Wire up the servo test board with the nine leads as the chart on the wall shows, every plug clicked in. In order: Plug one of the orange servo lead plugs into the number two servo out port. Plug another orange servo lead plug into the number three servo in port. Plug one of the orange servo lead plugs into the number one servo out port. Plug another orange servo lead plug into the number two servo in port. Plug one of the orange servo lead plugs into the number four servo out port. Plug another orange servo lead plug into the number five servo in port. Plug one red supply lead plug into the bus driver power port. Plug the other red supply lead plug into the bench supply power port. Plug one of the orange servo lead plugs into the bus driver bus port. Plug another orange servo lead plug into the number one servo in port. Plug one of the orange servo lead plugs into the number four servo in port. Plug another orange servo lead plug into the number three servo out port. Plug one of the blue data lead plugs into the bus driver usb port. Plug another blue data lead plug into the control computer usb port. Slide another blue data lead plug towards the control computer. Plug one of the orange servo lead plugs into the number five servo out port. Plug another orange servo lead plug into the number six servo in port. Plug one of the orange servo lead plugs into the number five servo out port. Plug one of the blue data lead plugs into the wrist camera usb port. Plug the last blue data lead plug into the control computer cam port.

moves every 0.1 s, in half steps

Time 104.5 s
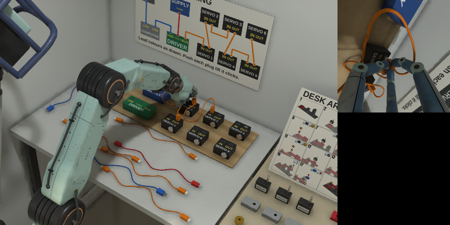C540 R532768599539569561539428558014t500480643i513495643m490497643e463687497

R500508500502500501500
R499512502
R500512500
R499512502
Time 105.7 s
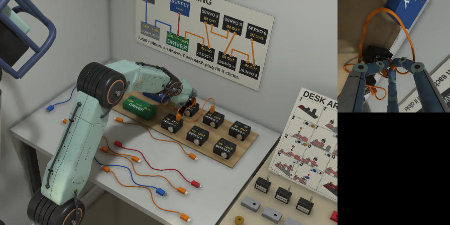C540 R532770599539568562538427556013t500480643i515496644m492500643e463688498

hold
hold
R501508503
R501492503
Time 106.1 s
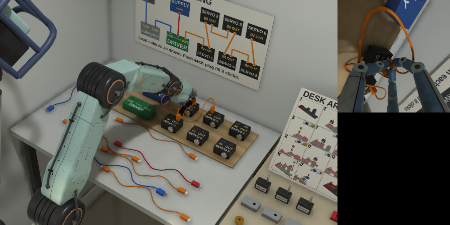C540 R532770599539569561539427557013t500480643i515495644m492500643e463688498

R501482503
R499478502
R499484502
hold
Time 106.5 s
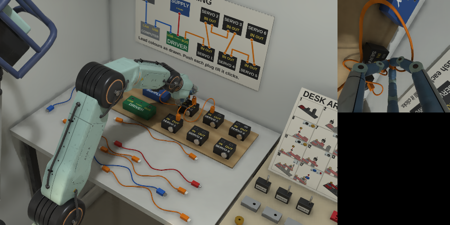C540 R532766599538569561539428557014t500480643i513490642m493501643e462687497

R502500501t500502499
Rt500503498i465503478
Rt500503498i475509487m521479477
Rt500502499i477511490m516475479
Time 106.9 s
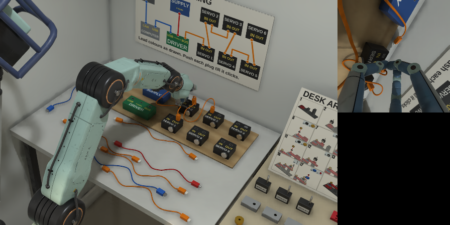C540 R532766599538569561539428557013t500479643i505488637m509503636e463687497

Rt500499501i473503480m514487482
Rt500498502
Rt500498502
Rt500503499
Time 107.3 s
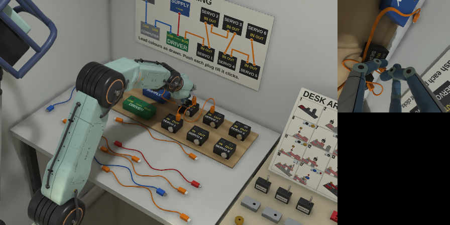C540 R532766599538569561539428557024t500477645i482486618m513500632e463687497

R498500499t500490501i500510505m504493493
R495490497496504502500t500465502i539525532m466512517
R489476495491510506500t500465502i540525532
R484470495487516511500t500475500
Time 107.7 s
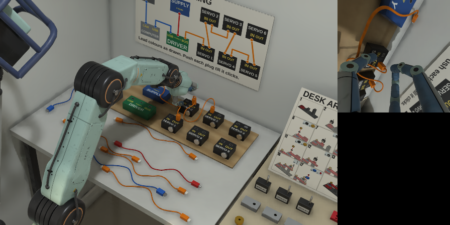C540 R530763598539573557544432558037t500446647i509504643m488510645e462686496

R484470495484522514500
R482474496483524516500
R478478498483524516500t500489500i497499499m503497499
R477480500485526517500t500501501i484491493m515491493
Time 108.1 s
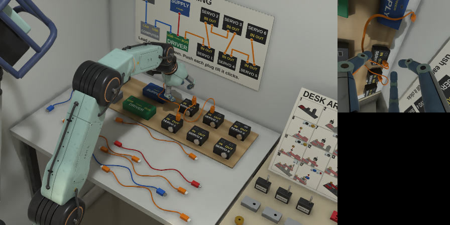C540 R526758597538583541562444556053t500435647i517510646m483510646e460687498

R476484502485526517500t500503499i501501500m499500500
R471486501486524519500t500516499
R470488503487524520500t500515499
R472492504489524519500t500513500
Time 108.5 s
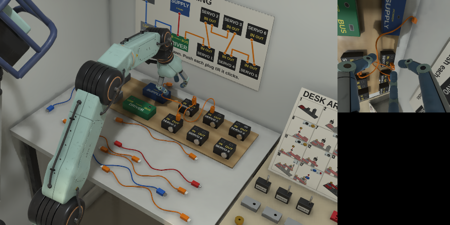C540 R519755597532591526578460547044t500451647i518510646m482510646e461690503

R472496504490524520500t500512500
R472498504491524523500t500512500m499501500
R471502506491524523500t500512500
R473510507492524521500t500512500
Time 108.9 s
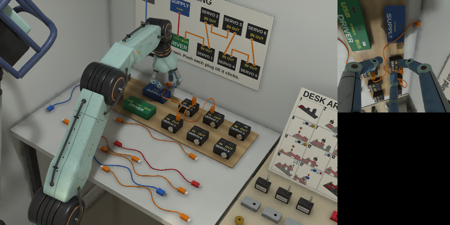C540 R513755598520597515591476534036t500466647i519511646m481511646e462695510

R474516505494526522500t500512500
R479520504495526523500t500504499i495497498m505497498
R486524503497524524500t500513494i482489490m518489490
R491528504498518518500t500503500i500499500m500499500
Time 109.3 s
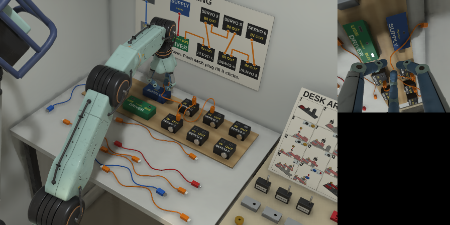C540 R508760598506599509598493517013t500478644i509505642m491505642e465701515

R493530503t500510497i492495496m508495496
R497520501t500496503i511506505m490506505
R500508500t500499502
hold
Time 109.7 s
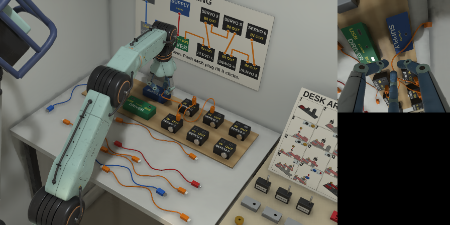C540 R508764599504599509599494515024t500478646i517509646m484509646e466702516

Rt500500501
Ri501501501
R502508501500498500500
R503518502500496500500
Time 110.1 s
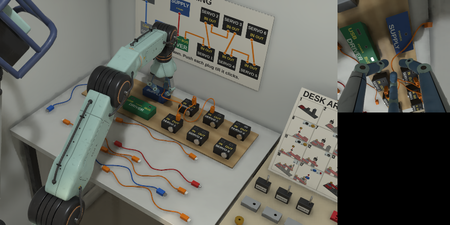C540 R508765599504599509599494516027t500478647i519511647m482510646e466702516

R503526502500494500500
R503526502500492500500
R503526502500492500500
R502524504498494499500
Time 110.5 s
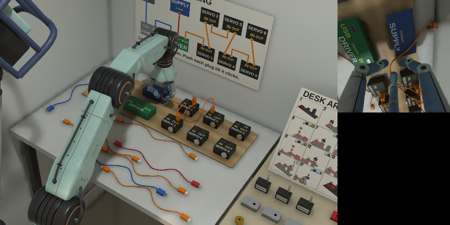C540 R509771599504600509598494521027t500478647i519511647m482510646e467704517

R502522504498496499500
R502520504
R502512501
R500504500
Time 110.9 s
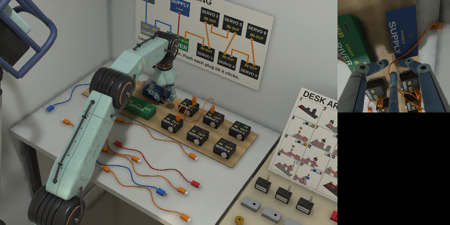C540 R509774600504600508597494523027t500478647i519511647m482510646e467705518

hold
hold
Rt500505500i495497500m504498500
hold
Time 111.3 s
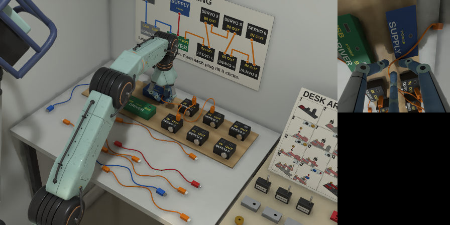C540 R509774600504600508597494522023t500480647i517510647m483510646e467705518

Rt500505500i495497500
Rt500505500i495497500m504498500
Rt500505500i495497500
Rt500505500i495497500m504498501
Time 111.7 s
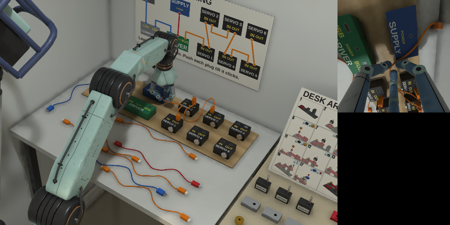C540 R509774600504600508597494522012t500486647i512506647m487508647e467705518

Rt500506499i494497499m504498500
Rt500506500i494497500m505497500
Rt500506499i494497499m505496499
Rt500506499i494496499m505496499
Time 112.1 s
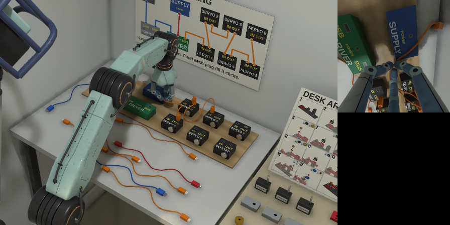C540 R509774600504600508597494522005t500490648i508505648m490506648e467705518

Rt500507499i492495498m506496499
Rt500502499m506496499
Ri496497497m507496498
Rt500508497i491494495m507496496
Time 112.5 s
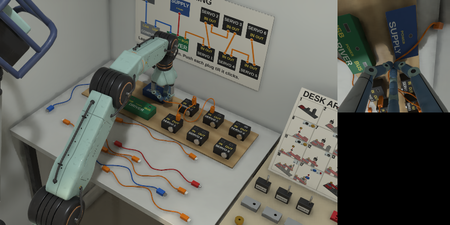C540 R509774600504600508597494522002t500490648i507504649m492504648e467705518

Rt500513494i486491491m512494492
Rt500517492i482489488m516491489
Ri481487487
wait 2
Rt500513493i484488489m512492492
R503500499t500502496i495495494m502498496
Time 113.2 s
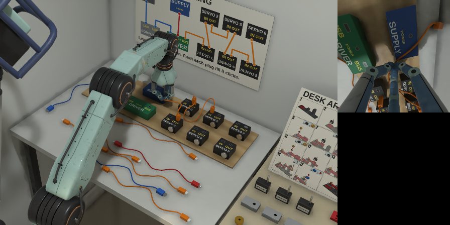C540 R509774600504600508597494522000t500492648i506506649m495504647e467705518

R504500500t500488498i510503497m488505499
R504500500t500481499i517508498m482509500
R503500502t500481500i519510500m481510502
R503500502t500490500i512507501m488507501
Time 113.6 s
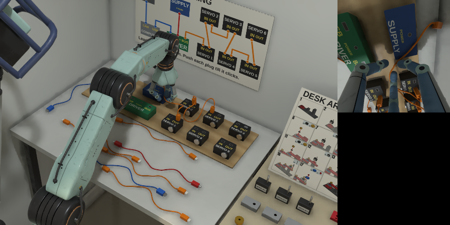C540 R510774600504600508597494522030t500475647i519511646m481511646e468706518

Rm495503500
Rt500501500m499500500
hold
hold
hold
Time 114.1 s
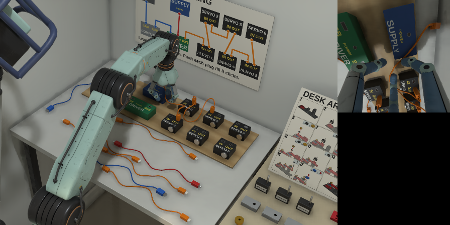C540 R510774600504600508597494522038t500473646i524514647m476513646e468706518

R500494500t500496500i503502500m497502500
R503488499
R503482499
R504478500
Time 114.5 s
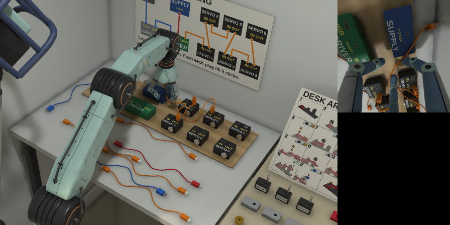C540 R511771600504600509597494522045t500469646i526516647m474515646e468706518

R503478502
R503482502
R502488501
hold
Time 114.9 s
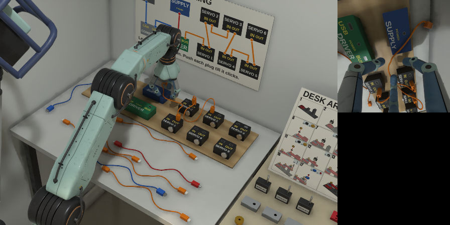C540 R511768600504600508597494522046t500469646i527516647m474515646e468706518

hold
hold
R504502498501490498500t500502499i497498499m503498499
R507506497499478497500t500506498i492495497m507496497
R508508495499474497500t500502499i497498499m502499499
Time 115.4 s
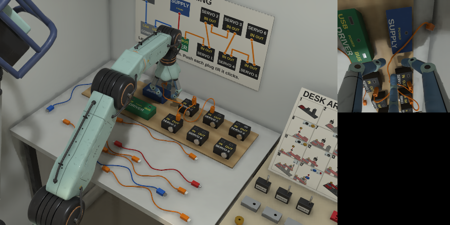C540 R512769600505600509594493532037t500473645i522513645m478513645e468706518

R505510496498476499500t500505499i494496498m506497498
R504514498t500498502i504502502m497502502
R503522499500496500500
R502526501
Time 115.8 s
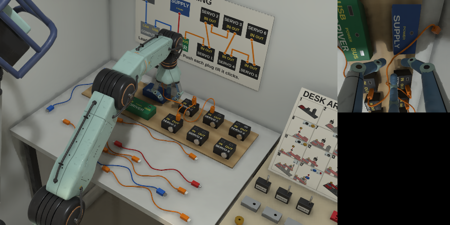C540 R513772599504600509591493540040t500472647i524514646m476514646e469706518

R502524501t500499500
R502522501
R501518503
hold
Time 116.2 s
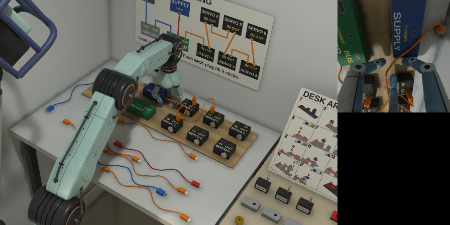C540 R513777600504600509591493540042t500471647i525514647m475515646e469707519

R500502500
hold
hold
Rt500505500i495497500m504497500
hold
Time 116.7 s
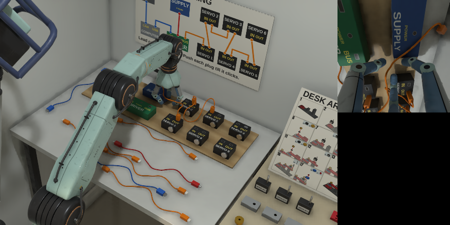C540 R513777600504600509591493540038t500474647i523513647m477513647e469707519

Rt500505500i495497500
Rt500505500i495497500m504498500
Rt500505500i495497500m504498500
Rt500505500i495497500m504498500
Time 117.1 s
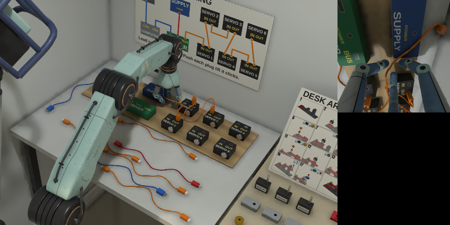C540 R513777600504600509591493540025t500480647i517510647m481511647e469707519

Rt500505500i495497500m504498500
Rt500505500i495497500m504498500
Rt500505500i495497500m504498500
Rt500505500i495497500m504497500
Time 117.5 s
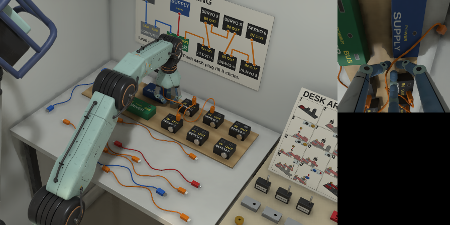C540 R513777600504600509591493540014t500486647i512507647m486508647e469707519

Rt500505500i495497499m504497500
Rt500505500i495497499m504497500
Rt500505500i495497500m505498500
Rt500505500i496498500m505498500
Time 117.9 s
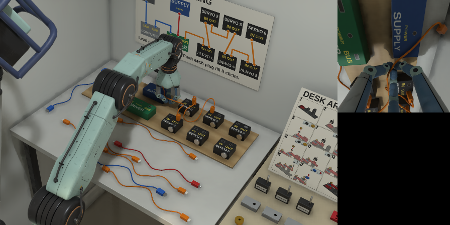C540 R513777600504600509591493540002t500492647i507504647m490505647e469707519

Rt500505500i495497500m505498500
Rt500506499i494496499m505497499
Rt500507499m506496499
Ri494496498m506496499
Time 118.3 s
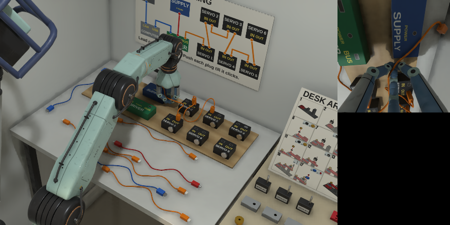C540 R513777600504600509591493540000t500494649i506504649m492505648e469707519

Rm507496498
Rt500507497i492495496m506496497
Rt500512494i486491492m512493493
R500496500t500516492i481488488m517490489
R499486497501500498500t500517491i480487487m518489488
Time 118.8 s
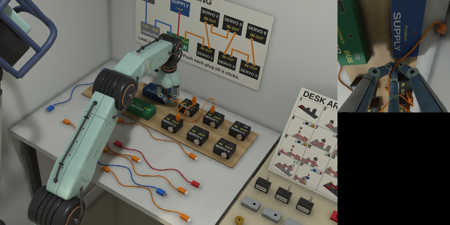C540 R513776600504600509591492540000t500495649i505504649m494504649e469707519

R499472495501498498500
R497458493501496498500i480487486m518489488
R497448493500494500500
R496440491500490500500
